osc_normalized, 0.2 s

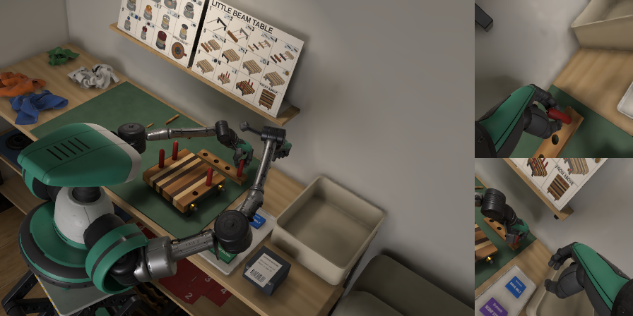R 658 -134 1139, 0 0 -100, 90 43 0, 26, tips 15 26 125, 24 68 126, 7 67 125, -10 40 66, -21 39 60. L 746 70 911, 0 0 -100, -98 18 0, 14, tips 15 -31 124, 24 -60 126, 6 -59 125, -10 -40 65, -22 -39 58. Base. Camera -320 -886 2232, 55 50 -67, 76 -64 14

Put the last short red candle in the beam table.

[0.000, 0.000, 0.000, 0.000, 0.000, 0.000, 0.45, 0.000, 0.000, 0.000, 0.000, 0.000, 0.000, 0.000, 0.000, 0.000, 0.000, 0.000, 0.000, 0.000, 0.000, 0.000, 0.000, 0.000, 0.000, 0.000, 0.000, 0.000, 0.99, 0.001, -0.008, -0.007, 0.000, 0.000, 0.000, -0.006, 0.008, -0.003, 0.000, 0.000, -0.006, 0.000, 0.000, 0.000, 0.000, 0.000, 0.000]
